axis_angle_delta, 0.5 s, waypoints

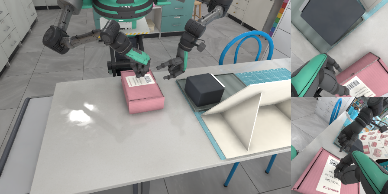R 480 9 843, 1 0 -100, 4 100 0, 0, tips 15 37 125, 22 43 122, 5 40 118, -10 43 56, -22 42 51. L 477 118 830, 0 -85 -53, 1 -53 85, 37, tips 14 -2 126, 15 -65 126, 7 -43 74, -10 -40 66, -21 -39 59. Base. Camera 1125 -108 1284, -74 16 -65, 20 98 2

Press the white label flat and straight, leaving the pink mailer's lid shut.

right position: -0.1 1.2 -2.1; rotation: 0.12 0.23 -0.97 0.5; thumb: -0.2 0.5 -0.2; index: 0.3 0.9 0.3; middle: 0.0 1.0 0.7; ring: -0.1 0.1 -0.1; little: 0.1 0.0 -0.1
left position: -2.9 4.9 8.5; rotation: -0.21 0.59 -0.78 0.2; gripper: 1.0; thumb: 0.1 -2.7 -0.1; index: -0.1 0.1 0.0; middle: 0.0 0.1 0.0; ring: 0.0 0.0 -0.1; little: -0.1 0.0 0.0
base: 0.0 0.0 0.0
